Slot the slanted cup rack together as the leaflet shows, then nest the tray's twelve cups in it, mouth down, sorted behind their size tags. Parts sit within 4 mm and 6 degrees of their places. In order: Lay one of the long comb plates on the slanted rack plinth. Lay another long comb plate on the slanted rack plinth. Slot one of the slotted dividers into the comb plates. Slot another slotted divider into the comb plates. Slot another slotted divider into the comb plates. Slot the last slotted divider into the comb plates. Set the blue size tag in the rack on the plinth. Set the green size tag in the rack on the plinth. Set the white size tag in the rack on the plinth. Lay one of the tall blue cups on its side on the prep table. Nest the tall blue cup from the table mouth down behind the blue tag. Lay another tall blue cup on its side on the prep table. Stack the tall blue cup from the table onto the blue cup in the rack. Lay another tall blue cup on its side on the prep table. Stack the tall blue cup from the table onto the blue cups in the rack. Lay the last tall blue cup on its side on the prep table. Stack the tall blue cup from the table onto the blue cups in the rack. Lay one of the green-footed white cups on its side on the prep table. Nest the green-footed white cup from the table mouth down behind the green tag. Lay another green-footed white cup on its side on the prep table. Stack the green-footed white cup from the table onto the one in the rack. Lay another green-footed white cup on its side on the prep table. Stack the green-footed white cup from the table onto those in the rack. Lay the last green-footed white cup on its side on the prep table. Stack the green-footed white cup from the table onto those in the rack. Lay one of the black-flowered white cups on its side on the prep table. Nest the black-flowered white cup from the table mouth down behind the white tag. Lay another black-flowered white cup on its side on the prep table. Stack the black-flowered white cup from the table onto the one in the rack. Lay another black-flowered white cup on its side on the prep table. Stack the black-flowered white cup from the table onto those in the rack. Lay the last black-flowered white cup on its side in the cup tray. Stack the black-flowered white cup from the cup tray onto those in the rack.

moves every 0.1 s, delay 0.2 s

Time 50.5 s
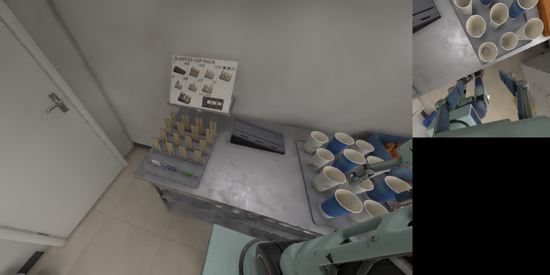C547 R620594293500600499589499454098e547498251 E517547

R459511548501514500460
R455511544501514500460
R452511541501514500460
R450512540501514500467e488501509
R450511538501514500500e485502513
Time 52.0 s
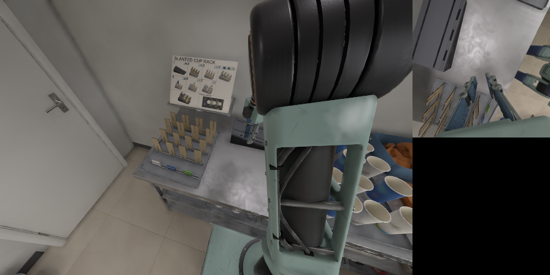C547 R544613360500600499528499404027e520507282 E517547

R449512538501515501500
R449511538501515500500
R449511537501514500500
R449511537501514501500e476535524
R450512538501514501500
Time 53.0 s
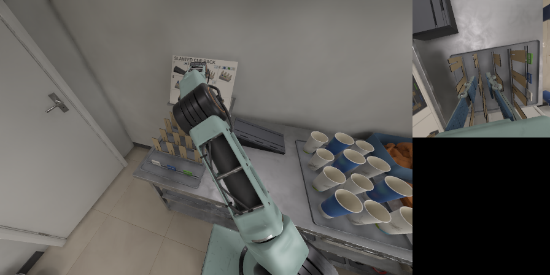C547 R489626399501600499475500403027e496543311 E517547

R493502507
R498499503
hold
hold
R500505500
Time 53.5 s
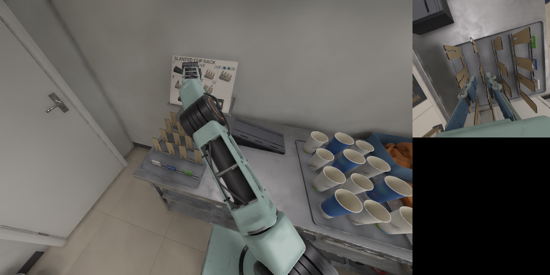C547 R481627404500600500468500405027e497554318 E517547

R499511500
R498518500
R498523500
R499520500
R499513500
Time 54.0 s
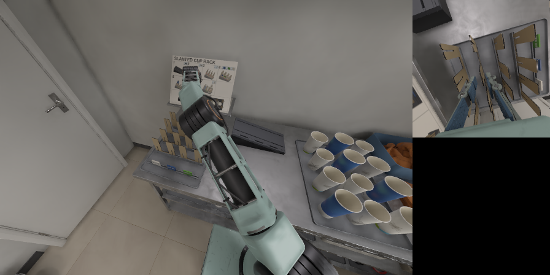C547 R481633404500600500468500405027e496555318 E517547

R500506500
hold
hold
hold
hold
R500500500500500500473
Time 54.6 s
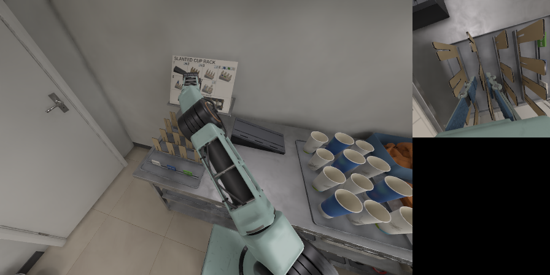C547 R481638404500600500468500405027e495557318 E517547

hold
hold
hold
hold
hold
R500499500
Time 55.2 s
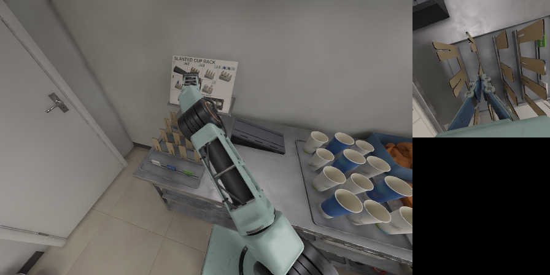C547 R481638404500600500468500405004e495556318 E517547

R500495500
R501487500
R506476499500500501500
R514466498501500502500
R528461497501500502500
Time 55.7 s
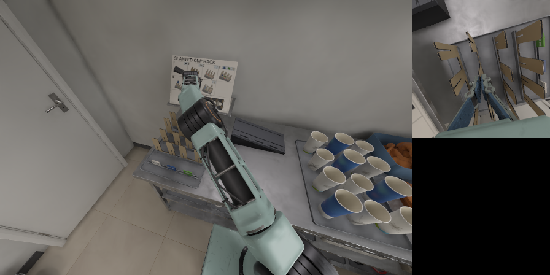C547 R481636404500600500468500405003e496556318 E517547

R541462496500500502500e515472491
R551465496500500503500e518473493
R555466496500500503500e523474494
R556465495501500502500
R555467495501499502500
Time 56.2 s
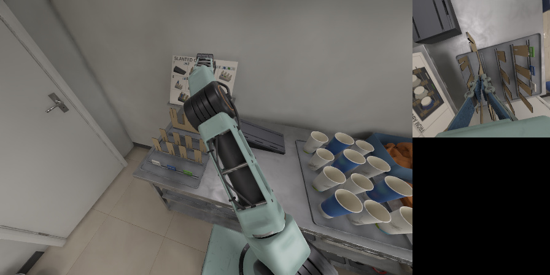C547 R497617403496600501469500405003e502542314 E517547

R555470495501499502500
R557474495500500502500
R559483494500500503500
R560493495501500503500
R563502495501500503500e527499505
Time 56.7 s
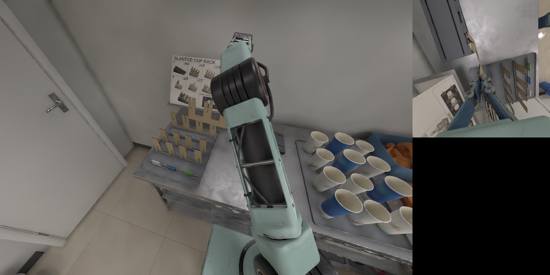C547 R528600400491600503470500405003e517531312 E517547

R562507495501500502500
R562512495501499502500
R562514494501499502500
R560517495501500503500
R559522495501500503500
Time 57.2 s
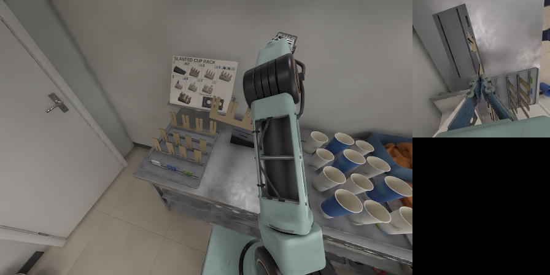C547 R562602398486599504471500404003e534531315 E517547

R556527496501500502500
R554530495502500502500
R545530496
R535527497501500501500
R519520499
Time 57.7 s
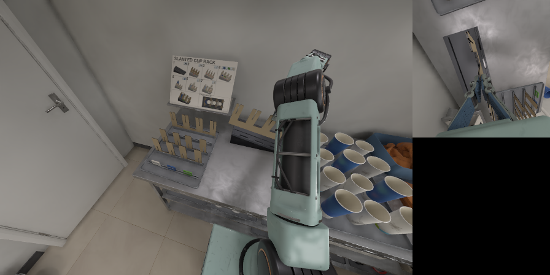C547 R593615395481598505471500404003e554540321 E517547

R507513500e504509504
R501505500e499504503
Re499501501
R500499500500500501500
hold
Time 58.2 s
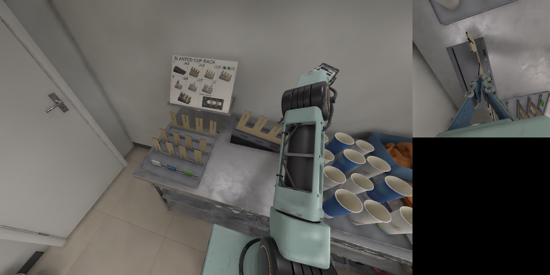C547 R603624395480598506471500404003e561546323 E517547

hold
hold
hold
R499499500
hold
R499499499
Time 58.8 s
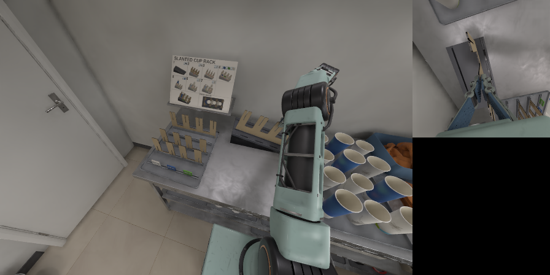C547 R603624395480598506471500404003e561546323 E517547

hold
R500500500
hold
hold
R500501500501500501500
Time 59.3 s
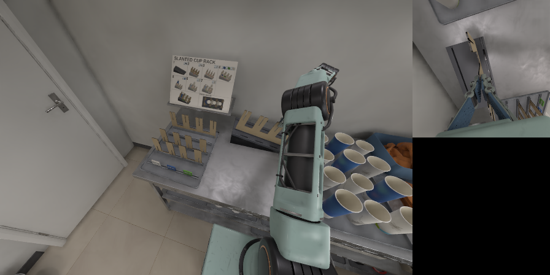C547 R603624395480598506471500404003e561546323 E517547

R499504501
R499506501501500500500
R499508501
R498508501
R498508501501500500500
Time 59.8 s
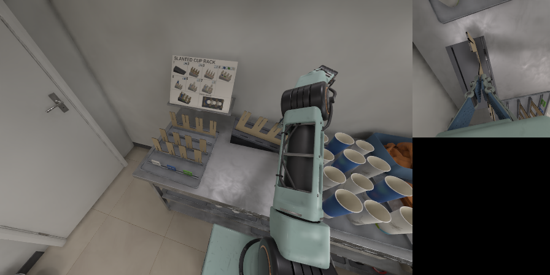C547 R602626395479598507471501404003e561546323 E517547

R498508500
R499506500
R500504500
R500502500
hold
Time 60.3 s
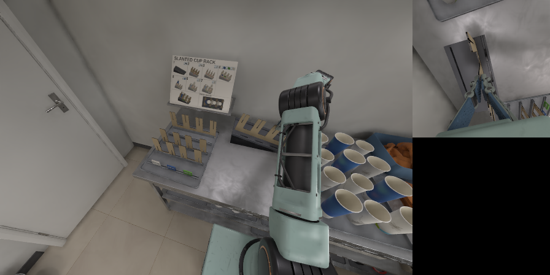C547 R601630395480598508471502404003e560547324 E517547

hold
R499502500500500500540
R499502500500500500540
R500501500500500500540
R501500500500500501540
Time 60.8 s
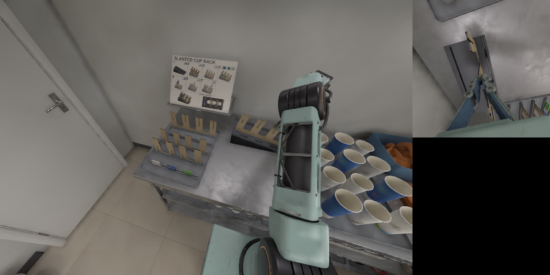C547 R601631395480598508471502404012e559547324 E517547

R501500500500500501535
R500500500500500500500
hold
hold
R501497500
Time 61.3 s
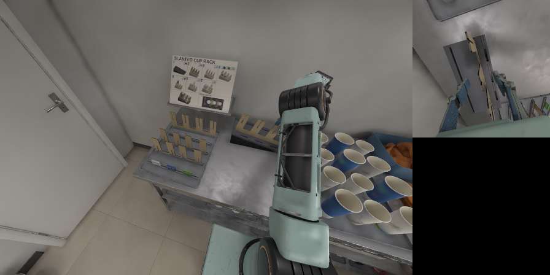C547 R601631395480598508471502404066e560547324 E517547

R502491500
R502482499500499500500
R500473499501498499500
R488471502502494497500
R471476506502489495500
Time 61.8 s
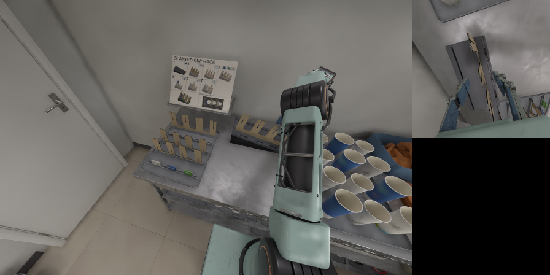C547 R602625395480598508472502404066e560546323 E517547

R455482510502484494500
R445486513503480492500e456482494
R441488514504478491500e453483492
R439489514504478491500e457485490
R439491514504477491500e461488489
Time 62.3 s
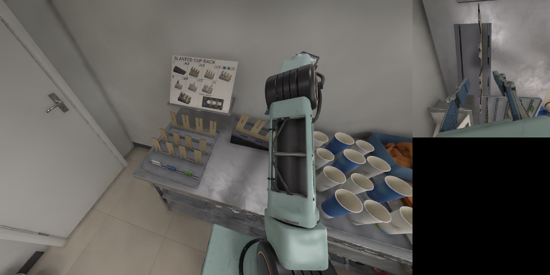C547 R582615400489599509499509400066e546536320 E517547

R440496514504478492500e463492489
R439502514504478492500
R440508514504478491500
R440512514504478491500
R441514514504478492500
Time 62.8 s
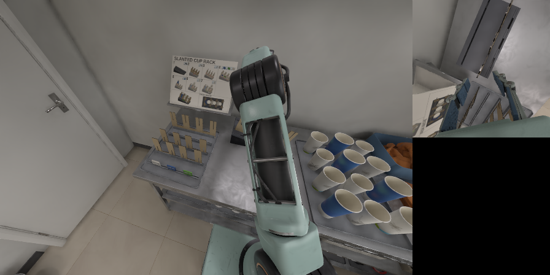C547 R549613407500599515542513410066e524530314 E517547

R441515514504478492500
R440515515505479492500
R439515515505479492500
R440514514505478491500e470517498
R444515513504479492500e472520499
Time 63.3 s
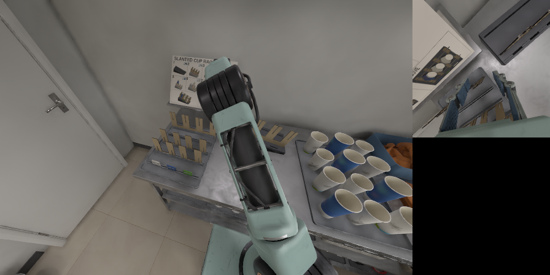C547 R516620414508597524576510435066e508534311 E517547

R446516512504481493500
R457515511504484494500
R472512507503490496500
R486508504501495498500
R495503502500498500500
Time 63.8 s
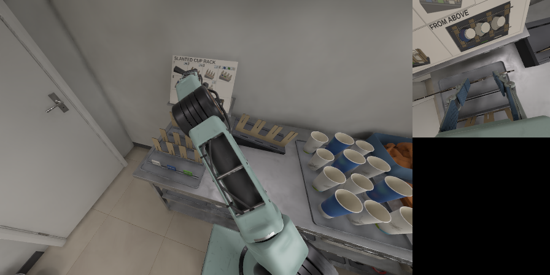C547 R489628420512593534594501465066e495544311 E517547

hold
hold
hold
R500504500
R499509501
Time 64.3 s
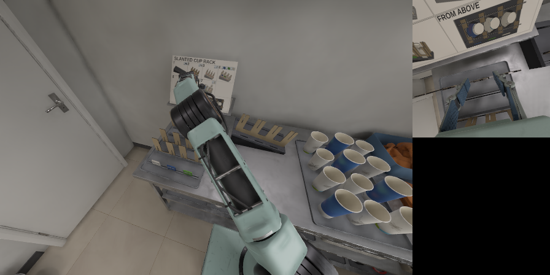C547 R487630421512593535595500468066e494547312 E517547

R499515501
R499517501501500501500
R500517501
R500515500
R500512500
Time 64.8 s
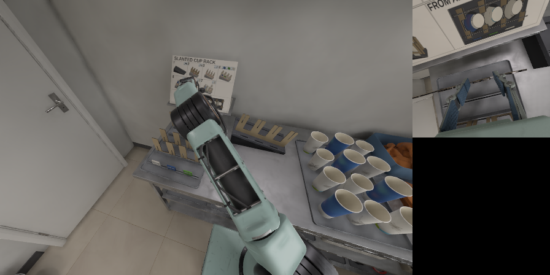C547 R486636421511593536595501468066e493549313 E517547

R499508500
hold
hold
hold
R500500500500500500460
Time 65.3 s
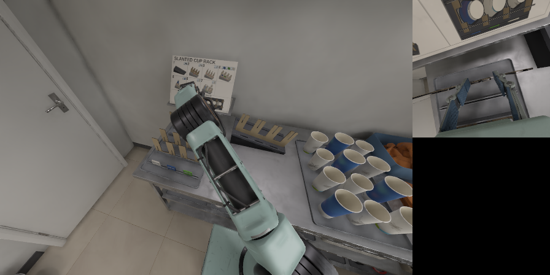C547 R486641422511593536595501468066e493551313 E517547

R500500500500500500460
R500500500500500500460
R500500500500500500460
R500500500500500500490
R500500500500500500490
R500499500500500500490
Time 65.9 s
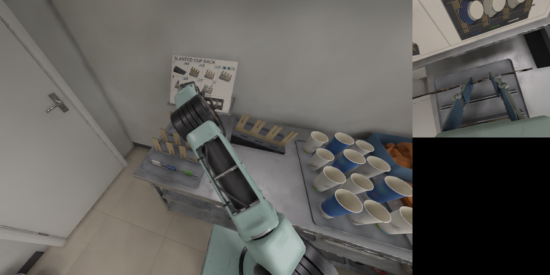C547 R486641422511593536595501468047e492551313 E517547

R500494500
R501487500
R503474500500499500500
R508463499
R517453499500500501500
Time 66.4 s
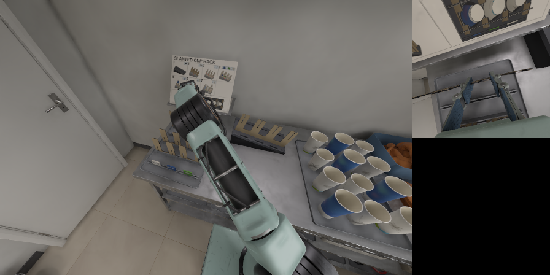C547 R486639421511593536595501468047e493550313 E517547

R526449499501500502500
R532447499
R534447498500500502500
R535448498
R535448499501500501500e520482495
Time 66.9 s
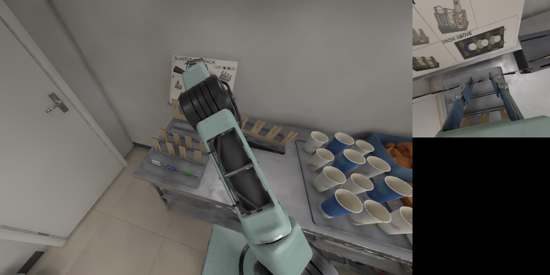C547 R496614421509593536595503469047e501536309 E517547

R535449499501500502500e519485496
R536451498e522487498
R542459499501500502500
R548472498501500502500
R554487498501500503500
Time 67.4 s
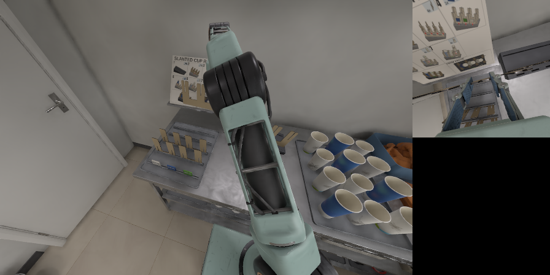C547 R516586420506593537595506469047e513527307 E517547

R560497498501500503500
R563506498501500503500
R562509498501500503500
R561511497501500502500
R562511497501500502500e528504506
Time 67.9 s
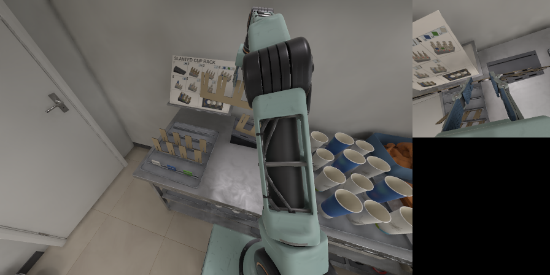C547 R546580420501592538595511470047e528522307 E517547

R561511497501499503500e530508508
R561512498501499503500
R559516498502500503500
R554522498
R545533498501500502500
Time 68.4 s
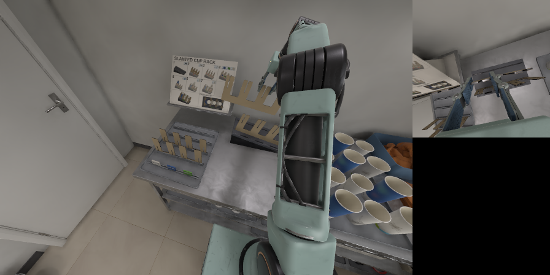C547 R579586419496592539595516472047e546525311 E517547

R537544499
R530552500501500501500
R524554499501500501500
R518551498
R514545499e509518509
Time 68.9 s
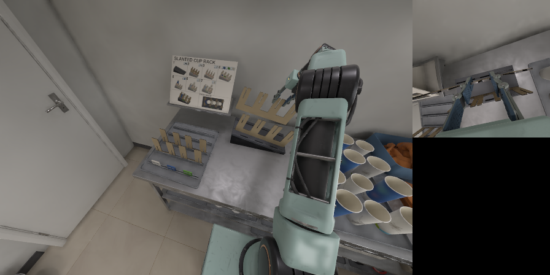C547 R602606418492591541594520472047e560534315 E517547

R507531500e505513507
R502517500e502507505
R500505499
R499501499
R500500500500500501500
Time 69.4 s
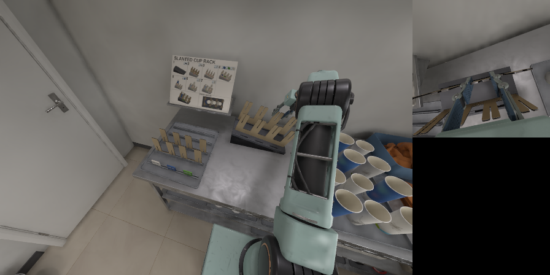C547 R609626418492591541594521472047e565542319 E517547

R500499500
hold
hold
R499501500501500501500
R499503501
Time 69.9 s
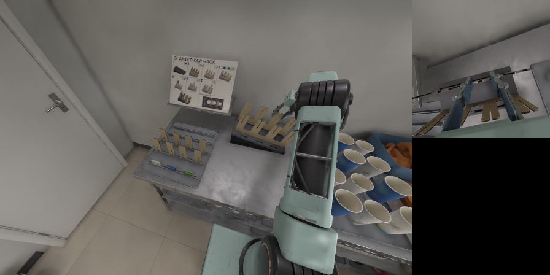C547 R609627418492591541594521472047e565542319 E517547

R500505501501500501500
R499506502
R499508501
R498508501
R498508501
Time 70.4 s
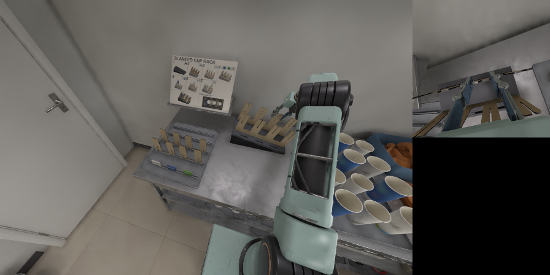C547 R608629418491590542593522473047e565543320 E517547

R498507500
R498505500
R499503500
hold
hold
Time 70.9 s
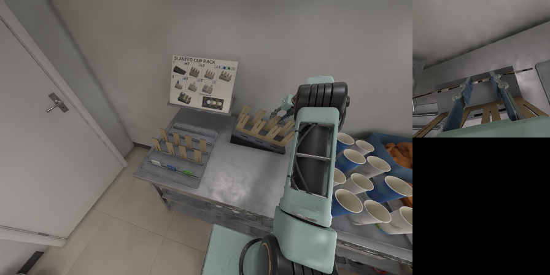C547 R608633419491590542593522472047e565544320 E517547

R500501500500500501519
hold
hold
hold
hold
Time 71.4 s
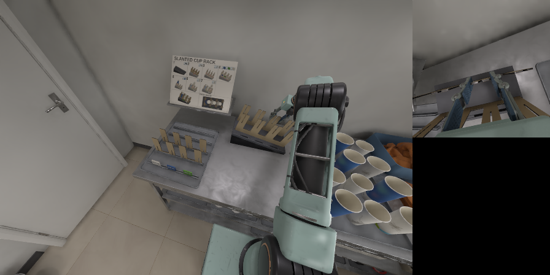C547 R607634419491590542593522472053e565544321 E517547

hold
R501497500
R502491499
R502481498
R501470497500499499500
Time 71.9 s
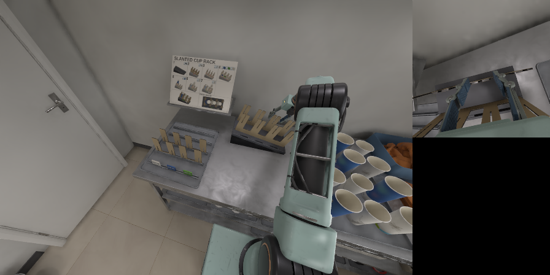C547 R608633419490590542593523472066e566544320 E517547

R492467496501495499500
R476470493501490499500
R459477489501486498500
R445482487501482497500e473470484
R439487485501480497500
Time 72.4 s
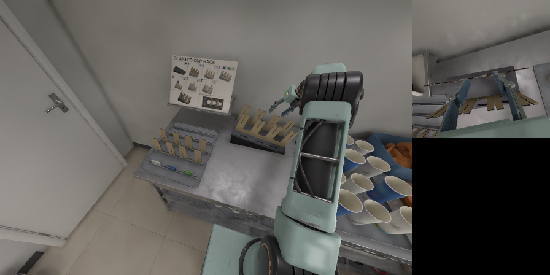C547 R601618416488590543596522482066e563536316 E517547

R438489485500480497500
R438489485500479498500
R438490485500479498500
R437492485501479498500
R436493485501479497500
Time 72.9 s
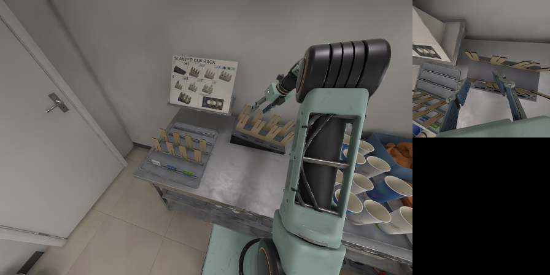C547 R569611408478590538597516519066e550521306 E517547

R439498485501479497500
R438505485501479498500
R439513485500480498500e483497497
R438517485500480498500e482500500
R440519485501480497500
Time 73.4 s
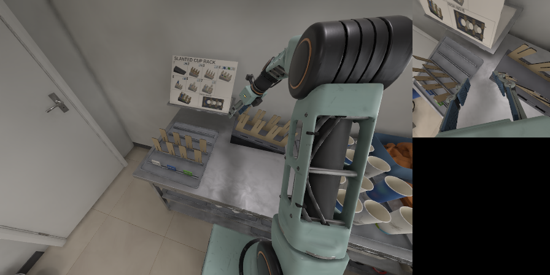C547 R535610399469590531583510555066e542514298 E517547

R440520485501480497500
R439520485501480498500
R440520485501480498500
R442519486502480498500
R444518486502481498500
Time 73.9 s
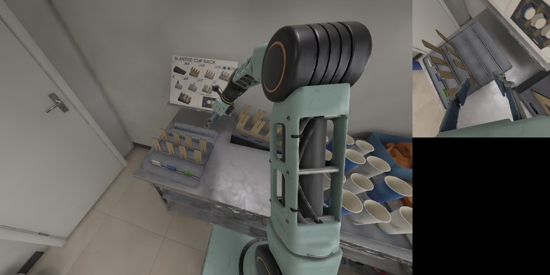C547 R502621391465592520557504582066e533515299 E517547

R453515488501485498500
R467511492501490498500
R481505496501494499500
R493502498500497500500
hold
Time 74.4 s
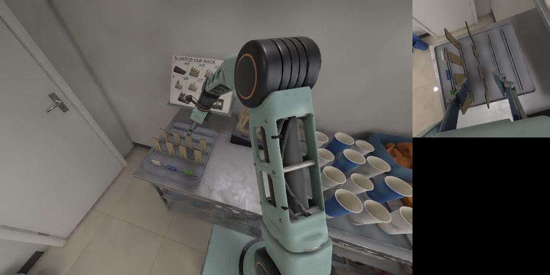C547 R478629385465593512533500594066e524519303 E517547

hold
hold
R500500500500500500461
hold
hold
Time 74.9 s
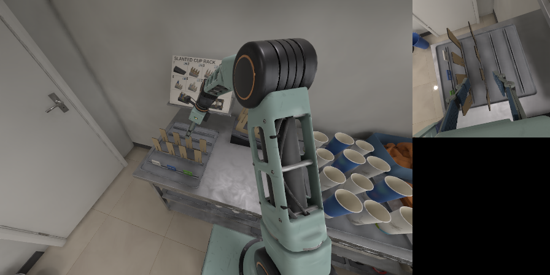C547 R477629384464593511531500595066e523520303 E517547

hold
hold
hold
R500501500e497500499
R500504500e497501500
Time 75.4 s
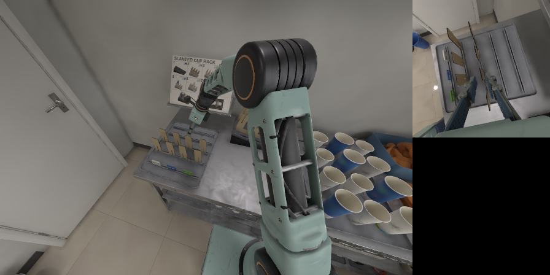C547 R477629384464593511531500595027e523520303 E517547

R500510500e499503503
R500515500500501501500e500505506
R500518500
R500519500
R500516501
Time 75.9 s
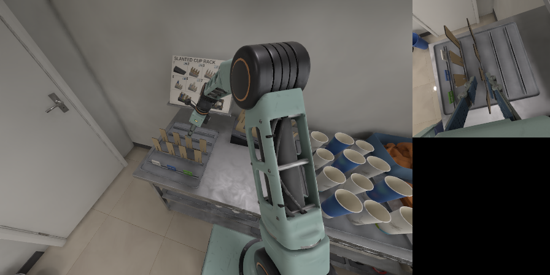C547 R477634385464592512532501595027e522521305 E517547

R500512500
R500506500
hold
R500500500
hold
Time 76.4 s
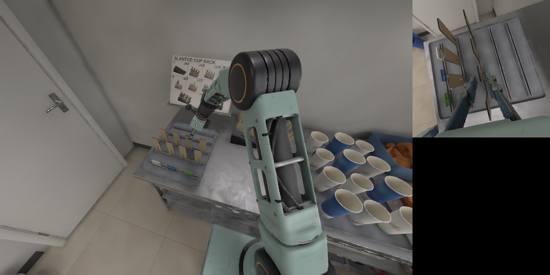C547 R477640385464592512532501595027e522524308 E517547

hold
R500500500500500500473
hold
hold
hold
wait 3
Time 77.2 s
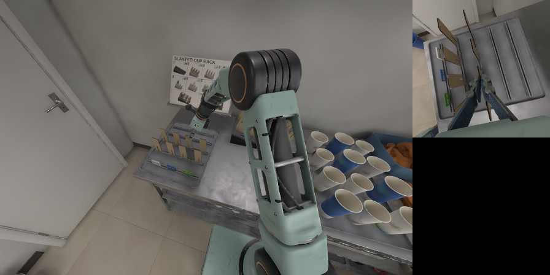C547 R477640385464592512532501595003e522524308 E517547

hold
R500497500
R500492500
R503482500500501500500
R509472501500502500500
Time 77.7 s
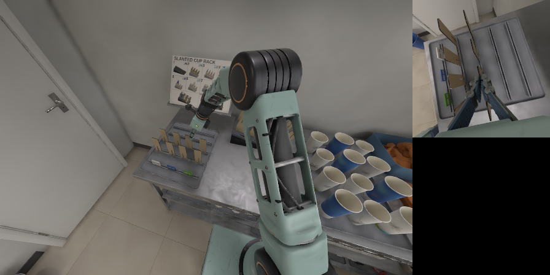C547 R477640385464592512532501595003e522524308 E517547

R521465502500505500500
R535464504499509501500
R546465505499513502500
R552468506499514502500
R554469507498515502500
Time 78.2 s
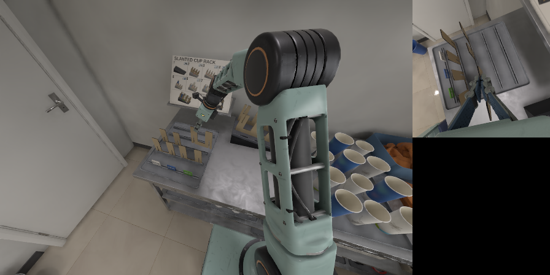C547 R488623386464592515542501591003e527517301 E517547

R554469506498515502500e513490487
R556468507499515502500
R555468506499515502500
R556469507498515501500
R555469507498515501500
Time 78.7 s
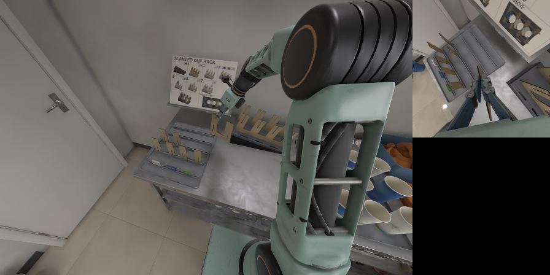C547 R517606390465591523565505576003e536510292 E517547

R555469507499515502500
R555469507499515502500
R555470507499515502500
R556473507499515502500
R558480507499516502500
